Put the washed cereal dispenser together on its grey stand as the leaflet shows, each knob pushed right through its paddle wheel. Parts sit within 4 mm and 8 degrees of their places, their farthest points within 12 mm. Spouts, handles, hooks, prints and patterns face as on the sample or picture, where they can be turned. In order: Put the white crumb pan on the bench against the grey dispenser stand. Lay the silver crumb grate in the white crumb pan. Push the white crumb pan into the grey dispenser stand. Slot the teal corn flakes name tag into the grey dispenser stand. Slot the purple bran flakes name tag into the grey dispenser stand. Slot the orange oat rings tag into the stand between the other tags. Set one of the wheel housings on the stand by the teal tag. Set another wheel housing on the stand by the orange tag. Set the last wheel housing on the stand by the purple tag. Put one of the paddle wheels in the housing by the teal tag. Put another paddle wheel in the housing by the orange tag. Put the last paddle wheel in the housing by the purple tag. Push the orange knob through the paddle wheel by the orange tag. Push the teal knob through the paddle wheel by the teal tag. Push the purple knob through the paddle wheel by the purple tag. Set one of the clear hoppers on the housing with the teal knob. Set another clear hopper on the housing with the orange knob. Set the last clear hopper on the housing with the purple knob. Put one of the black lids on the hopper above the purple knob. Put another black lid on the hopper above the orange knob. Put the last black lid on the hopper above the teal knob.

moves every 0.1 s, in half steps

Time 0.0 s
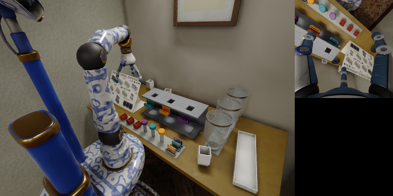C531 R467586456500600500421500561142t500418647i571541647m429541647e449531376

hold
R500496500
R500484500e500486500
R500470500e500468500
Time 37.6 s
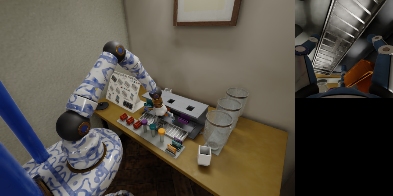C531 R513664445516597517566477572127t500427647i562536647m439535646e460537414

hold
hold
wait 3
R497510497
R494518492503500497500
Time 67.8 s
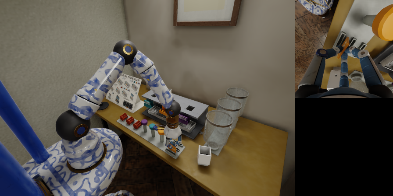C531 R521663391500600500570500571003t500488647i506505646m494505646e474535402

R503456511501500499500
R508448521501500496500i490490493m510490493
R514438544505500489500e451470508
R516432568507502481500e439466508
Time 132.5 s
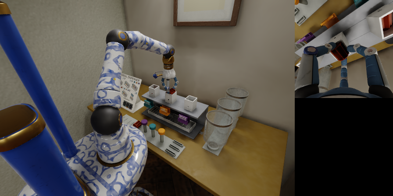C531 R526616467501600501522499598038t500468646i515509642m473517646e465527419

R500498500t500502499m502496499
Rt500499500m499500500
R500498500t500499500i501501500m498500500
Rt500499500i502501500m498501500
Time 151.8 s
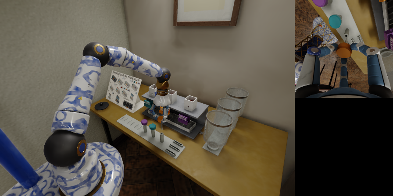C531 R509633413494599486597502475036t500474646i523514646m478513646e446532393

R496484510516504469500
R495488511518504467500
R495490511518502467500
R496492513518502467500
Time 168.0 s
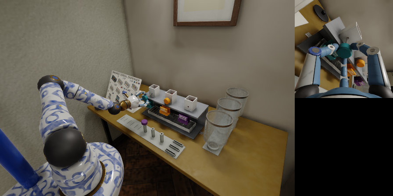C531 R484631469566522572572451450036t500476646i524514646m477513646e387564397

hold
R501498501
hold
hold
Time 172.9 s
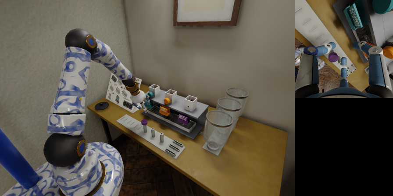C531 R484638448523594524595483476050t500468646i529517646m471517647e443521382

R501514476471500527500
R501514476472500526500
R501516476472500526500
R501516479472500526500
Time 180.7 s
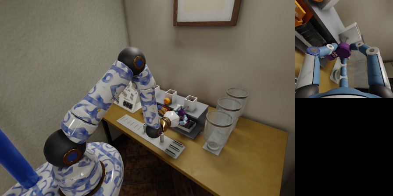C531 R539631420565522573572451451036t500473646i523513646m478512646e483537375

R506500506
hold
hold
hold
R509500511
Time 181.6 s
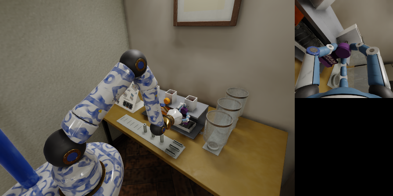C531 R544632426565520573571451450036t500473646i522513645m478512646e484540376

R522500524
R517500519
R513500515e496506507
hold
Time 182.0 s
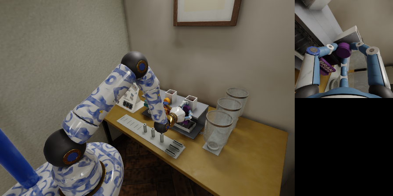C531 R548632430565520574572451450036t500473645i523513646m479513646e484541377

R503500503
R501500501
Ri481489491m516488492
Rt500512496i485492494m512491495
Rt500504499i495497499m504497499
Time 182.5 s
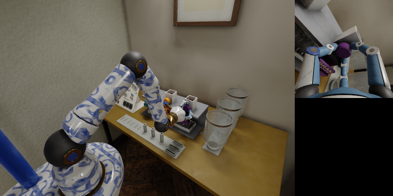C531 R548632430565520574572451451036t500473645i523513646m479512646e484541377

R500502500t500499500i501500500m500501500
Rt500499500i501500500m499501500
Rt500498500i501501500m498501500
R500500500t500498500i501501500
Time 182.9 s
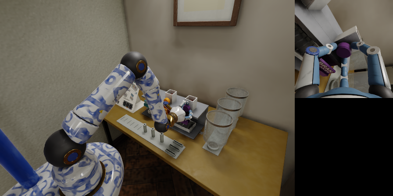C531 R548632430565520574572451451040t500471646i526514647m478514646e484542377

Rt500497500i502501500m496501500
hold
Rt500500499m496500500
Rt500501500m496500500
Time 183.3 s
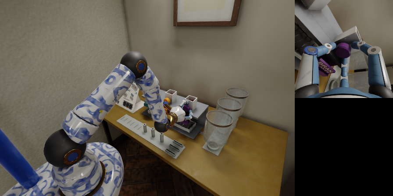C531 R548632430565520574572451451044t500468646i527515647m477515646e484541377

Rm495500500
hold
R496500493
R490500487m495499501
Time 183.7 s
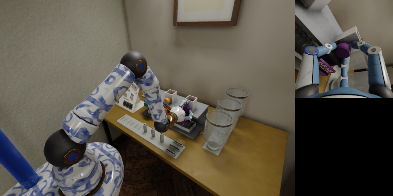C531 R548632430565520574572451451044t500469646i527515647m476516645e484541377

R486498483
R480494478m500500501
R474490469t500499500i501501500m500501500
R471486464496500502500t500498500m500502500
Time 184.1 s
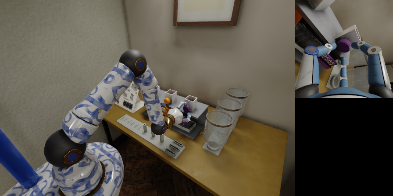C531 R543631425565520574572451451046t500469646i528515647m472515646e483539376

R468482458483500506500
R467478454473502510500i500501500
R465478450465502511500i500501500
R466480451463504509500t500499501
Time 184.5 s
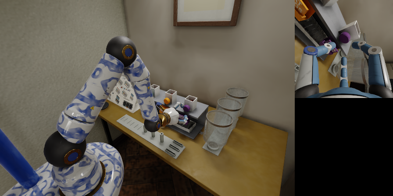C531 R536627415564537568574447459049t500468646i528516647m472516646e475525369

R466482451463504509500
R468482450463506512500
R468480447465508516500
R465480447466508520500
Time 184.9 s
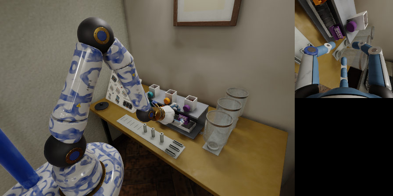C531 R529624403562558553578444470050t500467647i528516647m472516646e461512360

R464480446468508522500
R464480446471508525500
R464482446474508530500
R468482447478508532500
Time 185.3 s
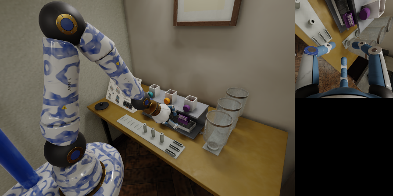C531 R520620391552578535586454476050t500467647i528516647m472516646e449503346

R475484454482506527500
R481486462485504522500
R484488468486504520500
R480488466488504524500
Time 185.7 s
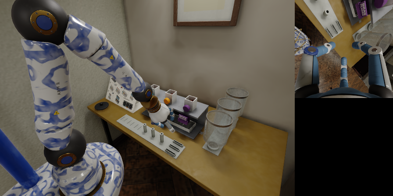C531 R515618381538589524592467477050t500467647i528516647m472516646e446501335

R474486458488502533500
R469484451485502536500
R468482450484502534500
R471482450481502532500
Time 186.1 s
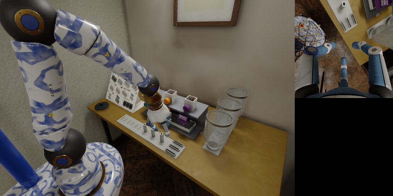C531 R507614371516598514597487478050t500467647i528516647m472516646e443500332

R474484452478502526500
R479490461481500520500
R485494475486500514500
R493496485
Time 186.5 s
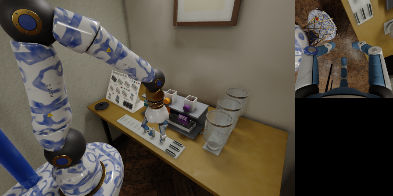C531 R502612363501600502598499479050t500467647i528516647m472516646e443500332

R497498494496502502500
hold
hold
hold
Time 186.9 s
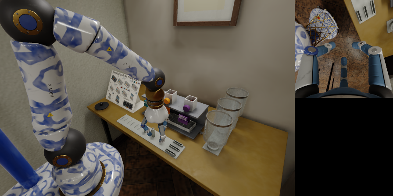C531 R502612362500600500598500478050t500467647i528516647m472516646e443500332

B502499500
B506497500
B512494500
B518491500
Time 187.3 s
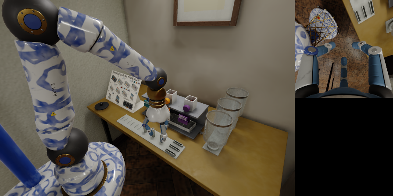C531 R504612363501600500598499478050t500467647i528516647m472516646e446500334

B524489499
B529487499
B534484499
B538482500
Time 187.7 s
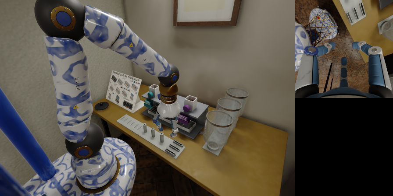C531 R516612369501600500597499478050t500467647i528516647m472516646e458500340

R503500500 B541480500
B543479499
B545478499
B546478499
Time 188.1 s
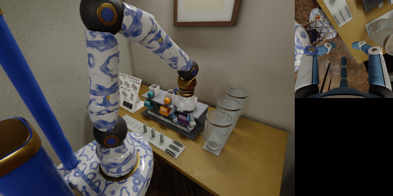C531 R535612378500600500597500477050t500467647i528516647m472516646e476500349

B547478499
B547478499
B546478499
B543479500
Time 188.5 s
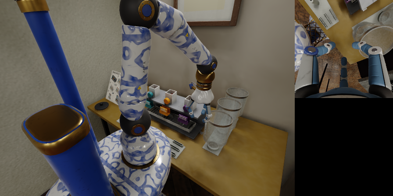C531 R553612387500600500597500477050t500467647i528516647m472516646e497500359

B540481500
B536483499
B532485499
B527487500
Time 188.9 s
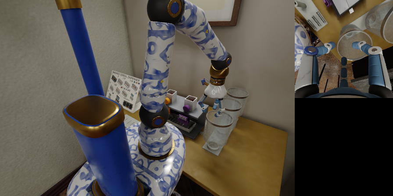C531 R572612397500600500597500477050t500467647i528516647m472516646e513500368

B522489500
B516492499
B510495499
B505498500
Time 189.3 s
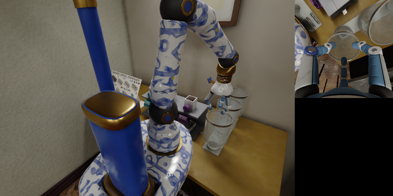C531 R579612400500600500597500477050t500467647i528516647m472516646e520500371

hold
hold
hold
hold
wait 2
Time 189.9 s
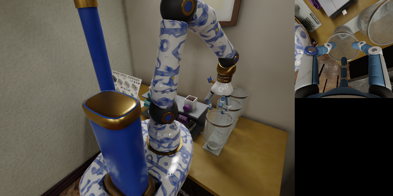C531 R579612400500600500597500477050t500467647i528516647m472516646e520500371

hold
R500508486500498500500t500495500i505503500m495503501
R501518473t500489500i510506500m490505501
R501520470500498500500t500485500i514508500m486508501
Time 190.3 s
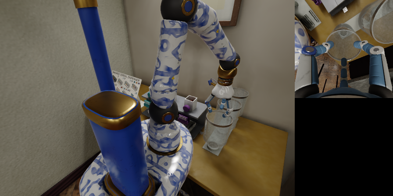C531 R579614398500600500597500478058t500462647i532518647m468519647e521500371

R501516476t500483500i516509500m484509500
R501508487t500482500i516509500m483510500
Rt500482499i516510499m483510499
R499500499t500481499i516510499m483510499
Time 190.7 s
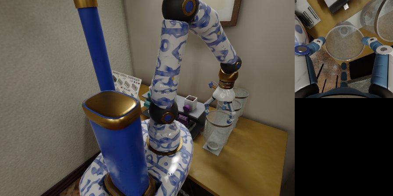C531 R579616394500600500598500478107t500438647i553531647m447531647e521501371

Rt500485500i516509500m485509499
Rt500489500i511506500
Rt500493500
hold
